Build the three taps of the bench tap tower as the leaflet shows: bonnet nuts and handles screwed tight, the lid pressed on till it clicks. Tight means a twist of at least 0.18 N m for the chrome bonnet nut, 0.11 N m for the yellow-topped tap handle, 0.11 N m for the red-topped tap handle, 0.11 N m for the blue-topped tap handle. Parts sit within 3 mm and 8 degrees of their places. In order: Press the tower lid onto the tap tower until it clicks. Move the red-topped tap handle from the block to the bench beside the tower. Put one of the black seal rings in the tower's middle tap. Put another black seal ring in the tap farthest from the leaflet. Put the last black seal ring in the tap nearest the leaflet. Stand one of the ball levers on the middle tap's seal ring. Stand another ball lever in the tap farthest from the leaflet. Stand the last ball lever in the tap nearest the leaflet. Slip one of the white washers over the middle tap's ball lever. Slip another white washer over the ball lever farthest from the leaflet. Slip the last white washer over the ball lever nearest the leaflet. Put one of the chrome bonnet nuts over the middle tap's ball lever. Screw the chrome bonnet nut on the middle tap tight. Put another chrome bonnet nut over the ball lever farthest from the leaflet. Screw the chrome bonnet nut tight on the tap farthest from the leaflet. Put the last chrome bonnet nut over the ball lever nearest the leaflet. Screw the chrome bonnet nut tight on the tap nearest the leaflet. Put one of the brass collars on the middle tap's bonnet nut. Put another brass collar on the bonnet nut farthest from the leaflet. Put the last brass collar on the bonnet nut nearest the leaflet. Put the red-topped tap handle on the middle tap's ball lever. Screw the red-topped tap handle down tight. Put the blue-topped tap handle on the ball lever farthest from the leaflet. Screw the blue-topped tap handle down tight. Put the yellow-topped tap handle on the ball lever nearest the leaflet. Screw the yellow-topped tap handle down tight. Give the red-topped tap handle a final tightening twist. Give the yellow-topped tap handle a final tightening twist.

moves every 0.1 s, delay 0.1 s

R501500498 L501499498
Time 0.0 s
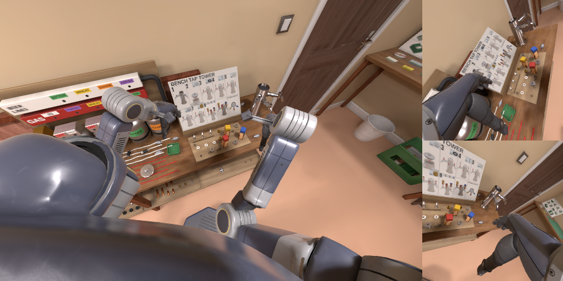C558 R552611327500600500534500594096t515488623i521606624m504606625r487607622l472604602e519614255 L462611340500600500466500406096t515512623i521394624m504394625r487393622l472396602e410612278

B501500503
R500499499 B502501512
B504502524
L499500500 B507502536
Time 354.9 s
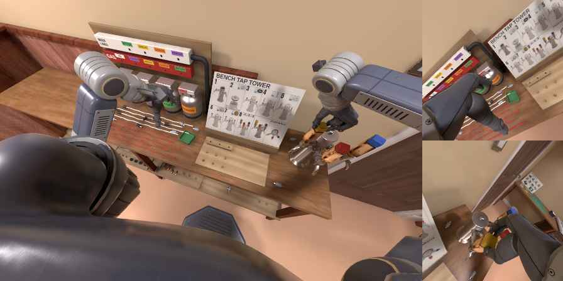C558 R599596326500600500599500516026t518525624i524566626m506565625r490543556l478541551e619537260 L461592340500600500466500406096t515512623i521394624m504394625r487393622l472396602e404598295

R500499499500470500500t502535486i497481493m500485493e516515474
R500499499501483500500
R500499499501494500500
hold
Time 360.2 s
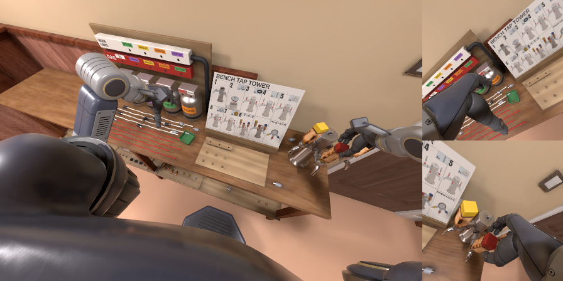C558 R616604309500600500550500586047t515516624i524578626m506578625r490540566l479539560e627566212 L461593340500600500466500406096t515512623i521394624m504394625r487393622l472396602e404598295

hold
Rt500504500i500495500m500496500
R500501499t500505500m500495500
Ri500494500
Rt500504500i500494500m500495500
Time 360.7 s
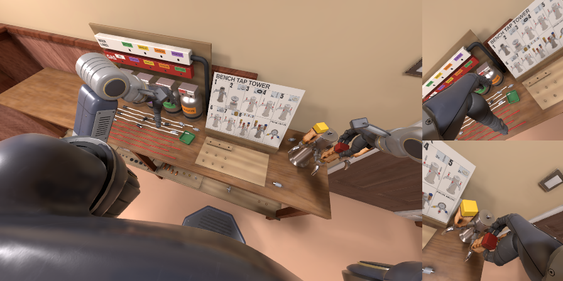C558 R616605309500600500550500586039t515520624i524573626m506574625r490540566l479539560e627566212 L461593340500600500466500406096t515512623i521394624m504394625r487393622l472396602e404598295

Rt500504500i500494500m500496500
Ri500494500m500496500
Rt500504500i500494500m500496500
Rt500499500i500499500m500496500
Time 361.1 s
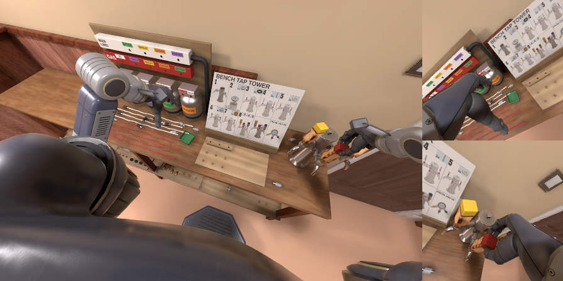C558 R616605309500600500550500586030t515522624i524567626m506569625r490540566l479539560e627566212 L461593340500600500466500406096t515512623i521394624m504394625r487393622l472396602e404598295

Rm500496500
Rt500501500i500497499m501500500
R499499499500495500500t501516497i499491498m500496498r500500499l500500499
R499499499500490500500t502529492i498485496m500490496r500500497l500500497
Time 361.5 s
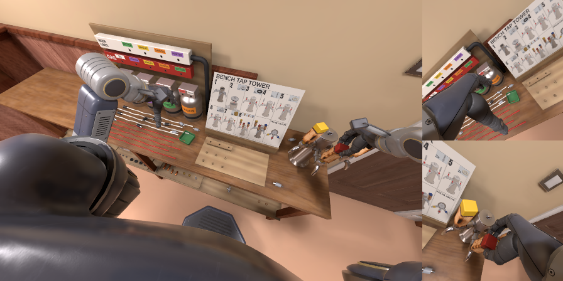C558 R616604309500600500548500588029t515523625i524566626m506567625r490540566l479539560e627566211 L461593340500600500466500406096t515512623i521394624m504394625r487393622l472396602e404598295

R500499499501486500500t504537486i497481493m499485493e498500493
R500499499501485500500t503534487i497480493r500500497l501500497
R500499499500486499500t503534486i497478492m499484493r500500497l501500497
R500499499500488500500t502534487
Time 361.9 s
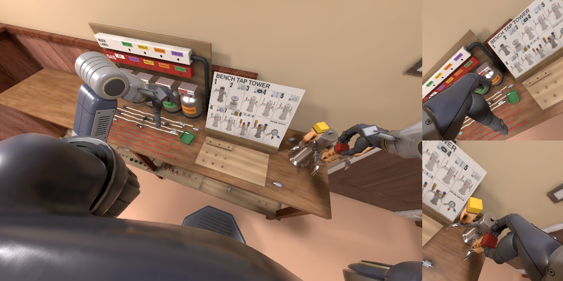C558 R616604310500600500528500596026t517525624i523566626m506566624r490540562l479539556e626566208 L461592340500600500466500406096t515512623i521394624m504394625r487393622l472396602e403598295

R500499499500492500500r500500497l500500498
Rm500485494r500500497l500500498
hold
Rr499501498l500501498
